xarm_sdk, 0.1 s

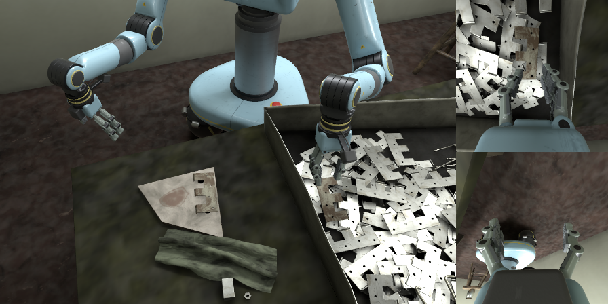R 600 -241 11, -19 0 -98, 0 -100 0, 104. L 526 419 76, 15 13 -98, 52 -85 -3, 37. Camera 1132 455 782, -60 -30 -74, -45 89 0
right.set_servo_cartesian([599.5, -241.1, 11.0, 179.8, 10.9, -0.1])
right.set_gripper_position(850)
left.set_servo_cartesian([526.5, 418.6, 75.6, -178.1, -11.1, 31.1])
left.set_gripper_position(305)

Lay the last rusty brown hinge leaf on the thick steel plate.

right.set_servo_cartesian([599.4, -241.2, 11.0, 179.8, 10.9, -0.1])
left.set_servo_cartesian([525.6, 418.7, 68.0, -177.4, -8.6, 31.0])
